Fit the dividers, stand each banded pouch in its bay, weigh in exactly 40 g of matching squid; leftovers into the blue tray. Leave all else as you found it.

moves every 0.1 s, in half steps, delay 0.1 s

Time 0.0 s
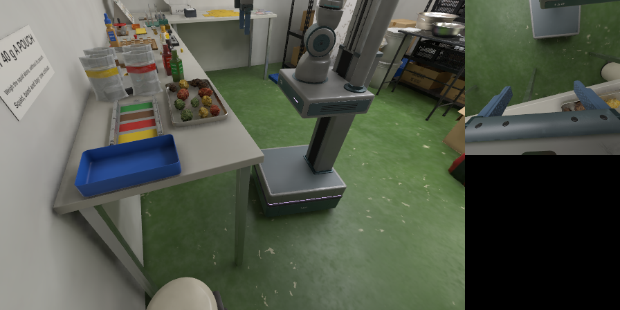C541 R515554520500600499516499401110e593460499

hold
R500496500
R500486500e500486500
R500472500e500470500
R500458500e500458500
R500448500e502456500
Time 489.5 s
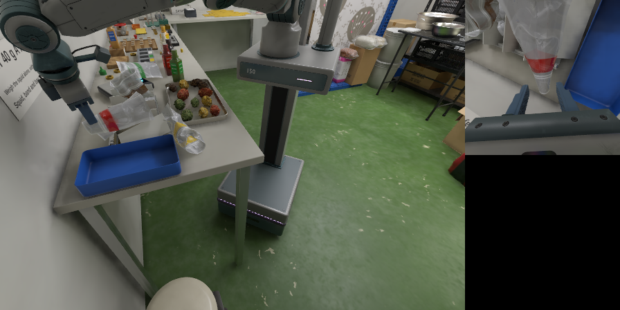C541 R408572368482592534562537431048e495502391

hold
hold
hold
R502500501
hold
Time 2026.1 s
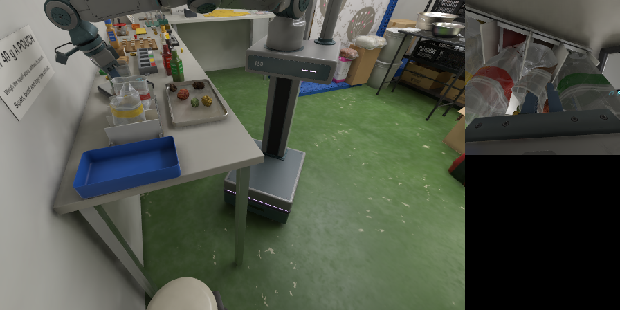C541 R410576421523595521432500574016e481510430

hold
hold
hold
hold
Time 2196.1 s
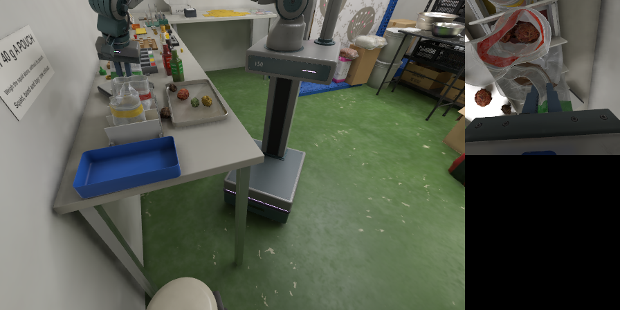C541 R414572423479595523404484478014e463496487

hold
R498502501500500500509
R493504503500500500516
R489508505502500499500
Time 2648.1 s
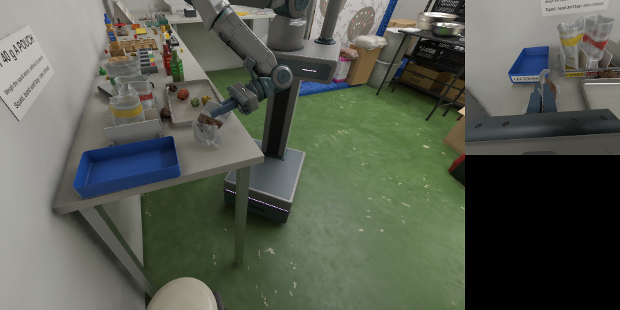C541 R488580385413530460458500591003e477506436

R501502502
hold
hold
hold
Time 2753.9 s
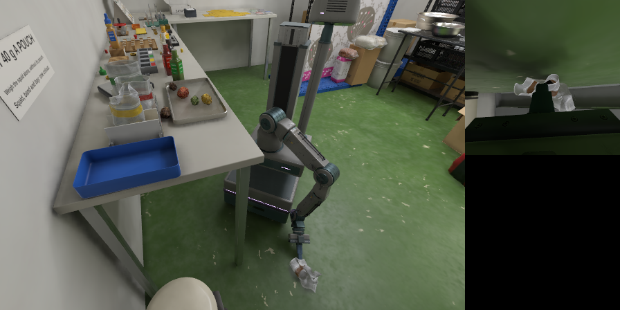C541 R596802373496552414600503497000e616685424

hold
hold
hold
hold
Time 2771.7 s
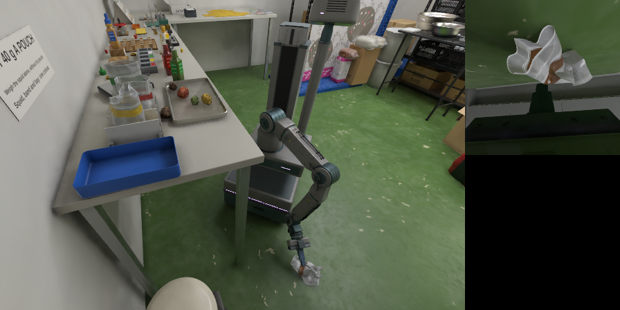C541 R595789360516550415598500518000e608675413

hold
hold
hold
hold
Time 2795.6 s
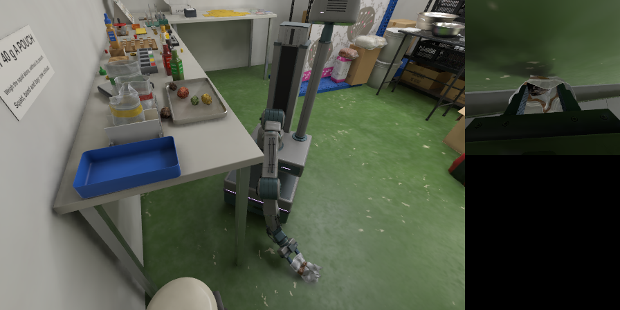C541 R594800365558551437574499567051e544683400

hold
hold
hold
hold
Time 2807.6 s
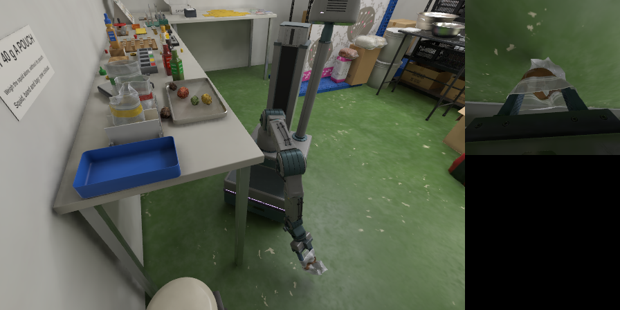C541 R598773362539582457574500567066e558639394

hold
hold
hold
hold
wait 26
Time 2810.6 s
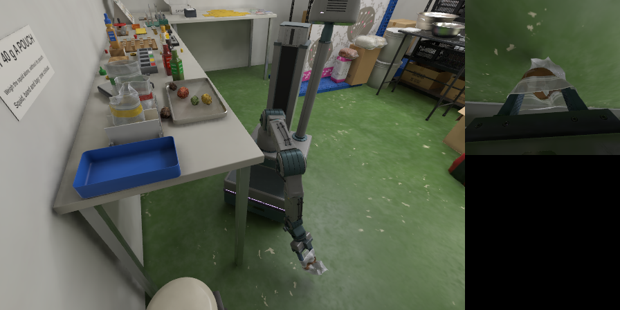C541 R598773362539582457574500567066e558639394

hold
hold
hold
hold
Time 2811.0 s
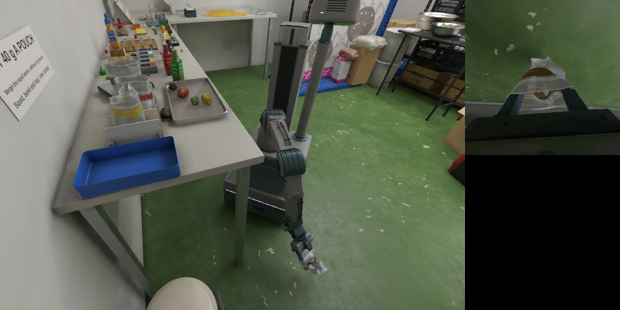C541 R598773362539582457574500567066e558639394

hold
hold
hold
hold
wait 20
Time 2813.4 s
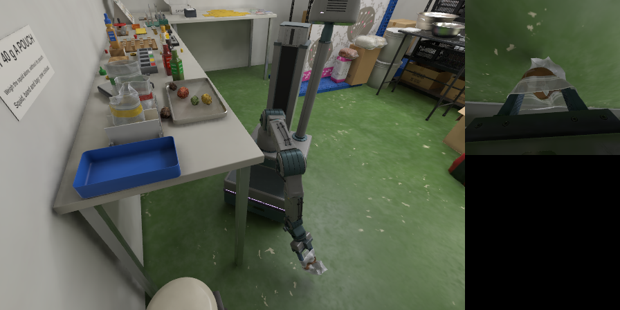C541 R598773362539582457574500567066e558639394

hold
hold
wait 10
R504476507510502506500
R506454515518504514500
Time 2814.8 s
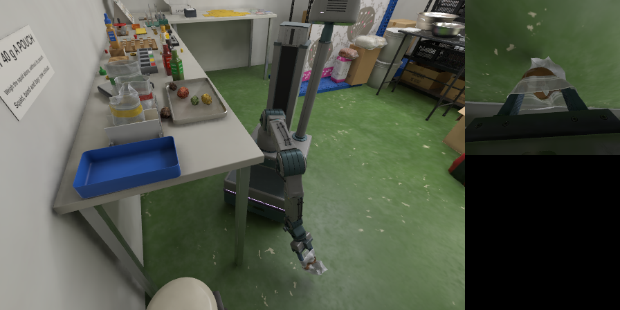C541 R598772362538582458574500567066e558639394

R511434518523506519500
R510434522526506521500
R510428522526506523500
R506428525526508523500
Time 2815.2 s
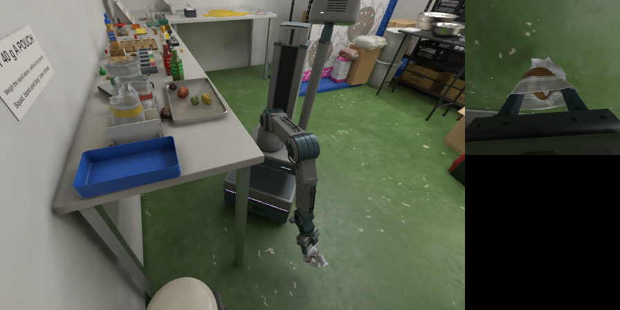C541 R600760366526592471577499564066e568623398

R504418526526510521500
R503408530525514519500
R504402532525516519500
R502406534525516519500
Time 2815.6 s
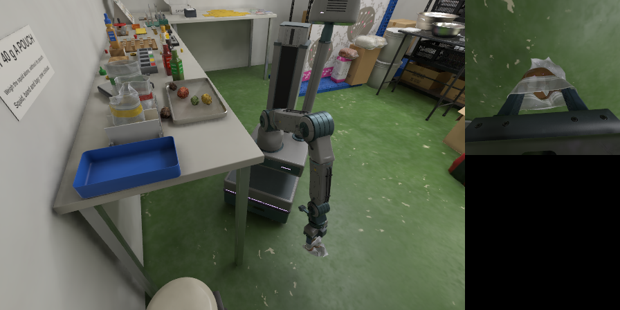C541 R600743372511598486582499558066e577606407

R501420529522512515500
R501438520517510510500
R498466511510506506500
R499486504
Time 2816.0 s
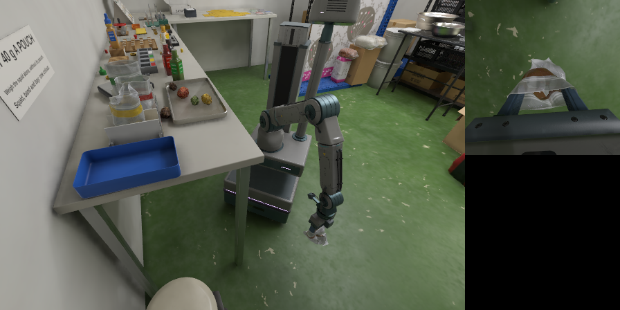C541 R601728377501600499586500551066e581594416

hold
hold
hold
hold
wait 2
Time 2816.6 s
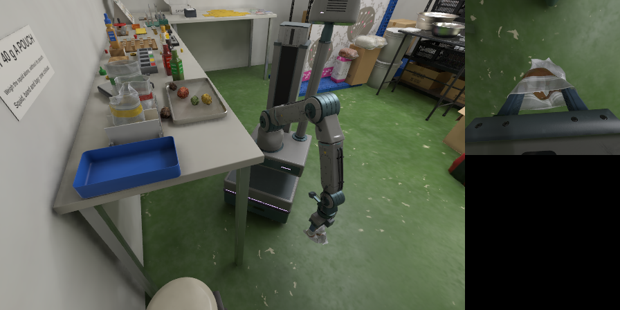C541 R601727377500600500586500551066e581593417

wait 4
R500496500
R500492500e496492499
R500484500e496484499
R500476500e498478499
R500470500e500470500
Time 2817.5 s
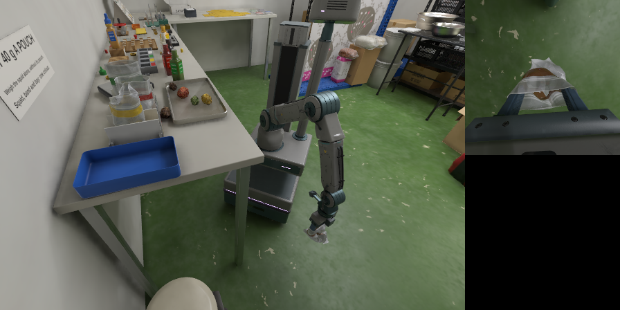C541 R601725377500600500586500550066e581591417

R500464500e502464500
R500458500e500458500
R500452500e499454502
R500446500e497450505
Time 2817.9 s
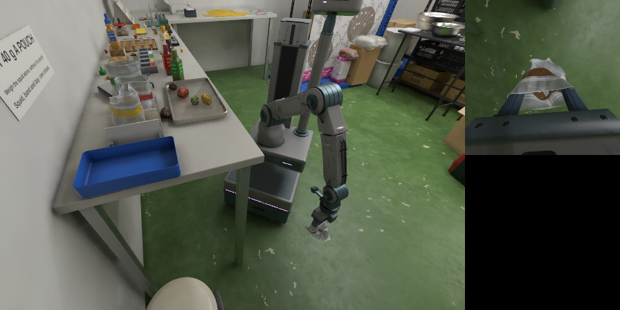C541 R601718377500600500586500551066e581584417

R500448500e499450504
R500452500e499452502
R500456500e500456500
R500458500e500458500
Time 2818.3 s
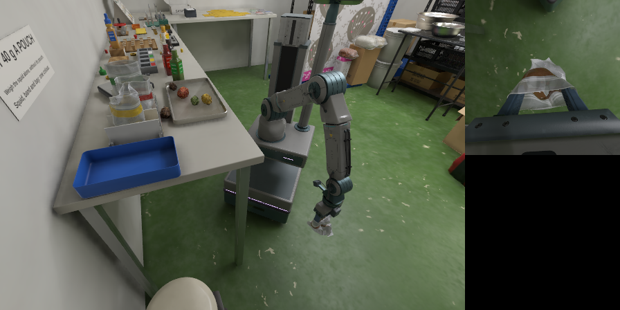C541 R601707377500600500586500551066e581574418

R500460500e502460500
R500460500e500458500
R500456500e500456500
R498456500e500456500
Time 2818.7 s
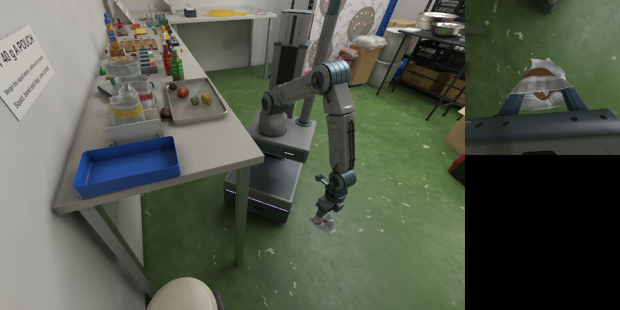C541 R601698377500600500586500551066e581566418

R498454500e500456500
R500456500e500456500
R500458500e500458498
R500456500e500456500
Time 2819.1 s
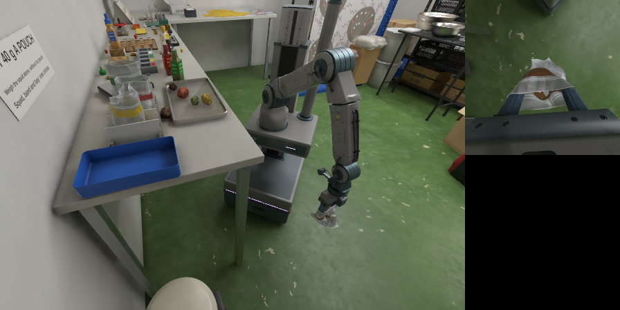C541 R601690377500600500586500551066e581556418

R500456500e500456500
R500456500e500456500
R500458500e500458498
R500454500e500454500
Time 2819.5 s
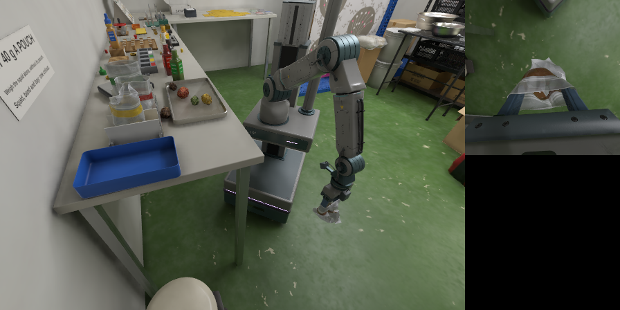C541 R601681377500600500586500551066e581548418

R500454500e500454500
R500456500e500456500
R500458500e500458500
R500458500e500458500
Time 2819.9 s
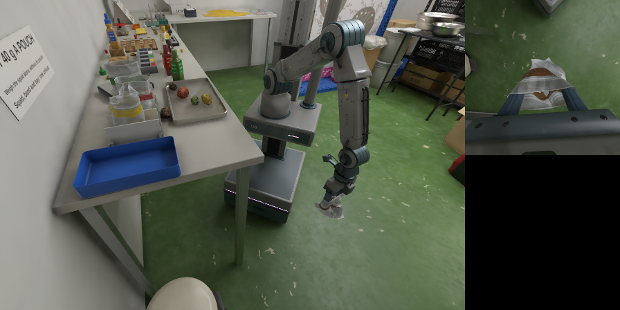C541 R601671377500600500586500551066e581538418

R500454500e500456502
R500454500e500456502
R500456500e500458500
R498460500e500460498
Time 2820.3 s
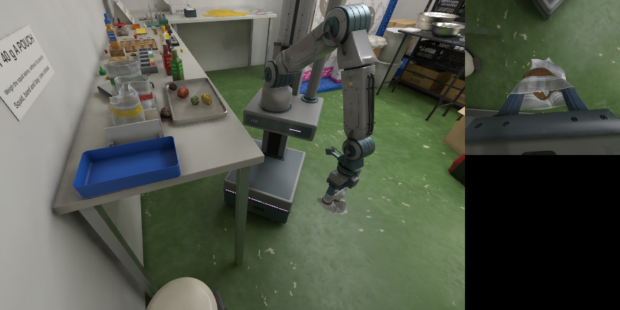C541 R601662377500600500586500551066e581530418

R500458500e500458500
R500458502e500458500
R500458502e500458500
R498458500e500458500
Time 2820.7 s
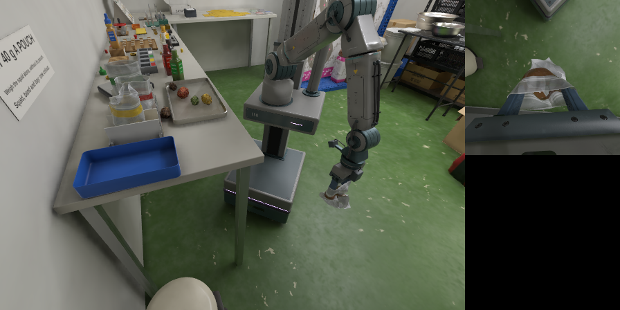C541 R601655377500600500586500551066e581521418

R500458500e500458500
R500458500e500458500
R500460500e500460498
R500458500e500458498
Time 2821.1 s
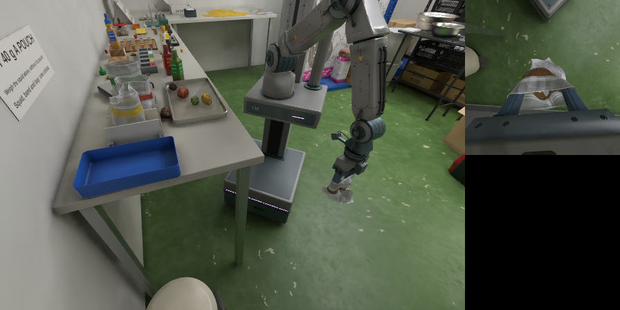C541 R601645377500600500586500551066e581513418

R500454500e500454500
R500452500e500454502
R500456500e500456500
R500460500e501458498
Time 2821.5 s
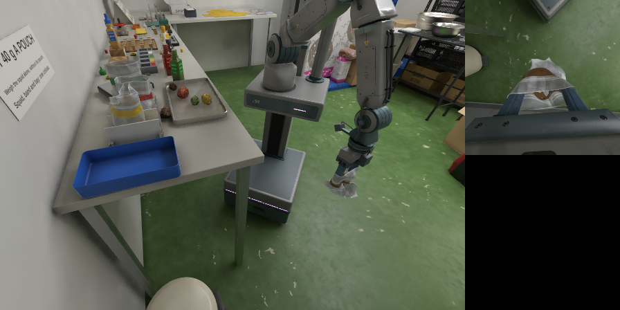C541 R601636377500600500586500550066e581504418

R500462500e503460495
R498468500e503464495
R498474500e501472498
R500482500e500482500
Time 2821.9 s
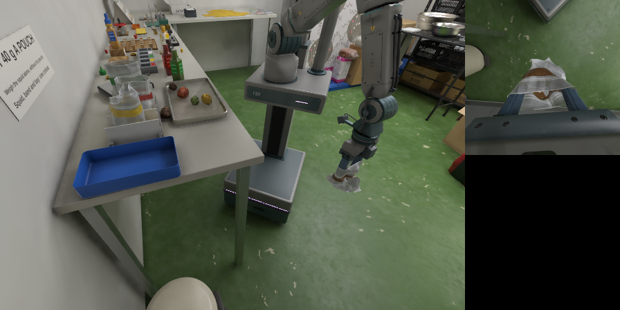C541 R601629377500600500586500550066e581495417

R500488500e500490500
hold
hold
hold
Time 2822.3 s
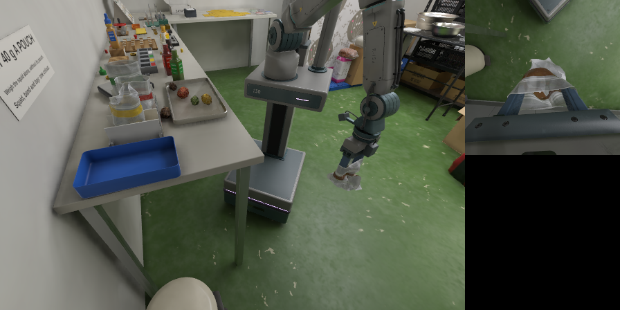C541 R601627377500600500586500551066e581493417

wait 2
R500496500
R500486500e500488500
R500472500e500474500
R500458500e500458500
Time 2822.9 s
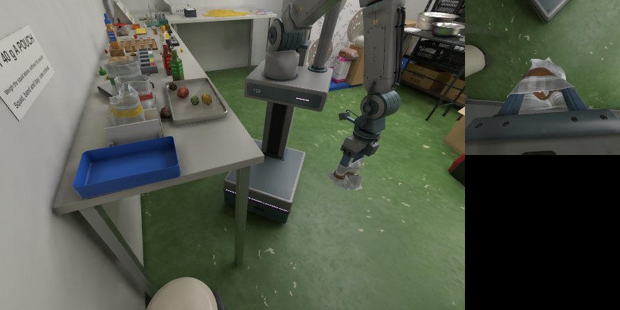C541 R601626377500600500586500551066e581492417

R500448500e499450502
R500444500e497446505
R500448502e499452502
R500452502e500454502
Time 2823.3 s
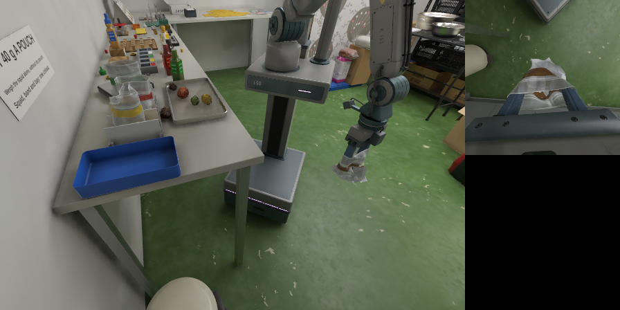C541 R601615377500600500586500551066e581483417

R500456500e500456500
R498456500e500456500
R498456500e500456500
R500454500e500456500
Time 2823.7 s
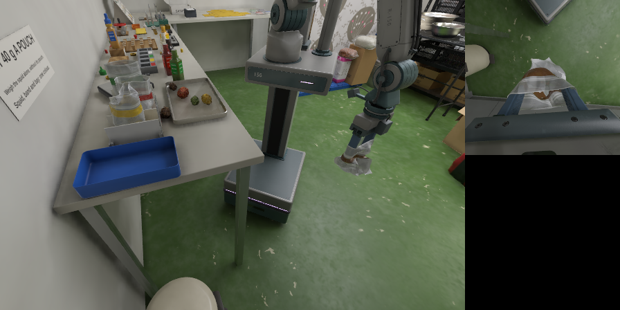C541 R601607377500600500586500551066e581473418

R500456500e500458500
R500466500e501464496
R500480500e502476493
R500494500
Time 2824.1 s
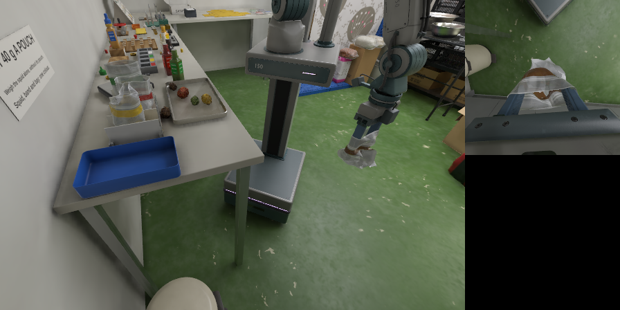C541 R601598377500600500586500551066e581465418

hold
hold
hold
hold
E499500
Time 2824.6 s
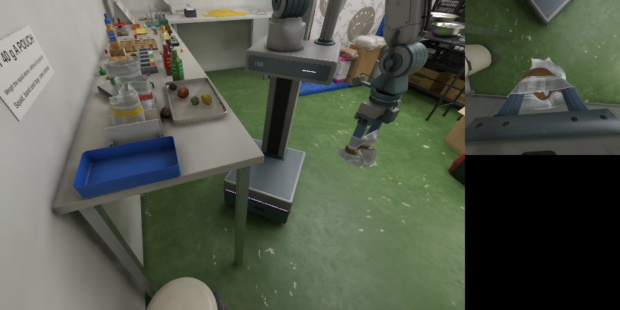C541 R601598377500600500586500551066e581464417

E486497
E460491
E425483
E392475
E367469
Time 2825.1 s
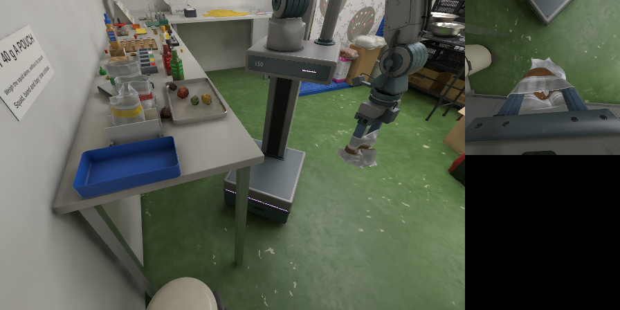C541 R601598377500600500586500551066e581464417

E354466
E355467
E371471
E400477
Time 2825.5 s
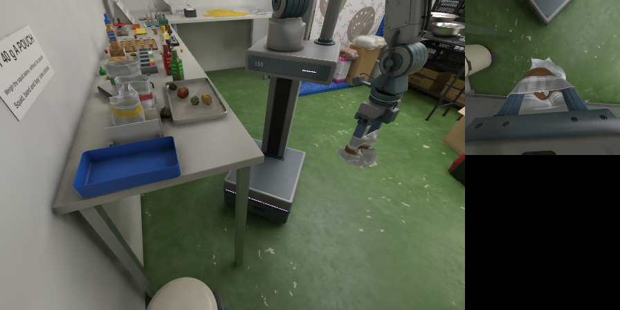C541 R601598377500600500586500551066e581464417

E437485
hold
hold
hold
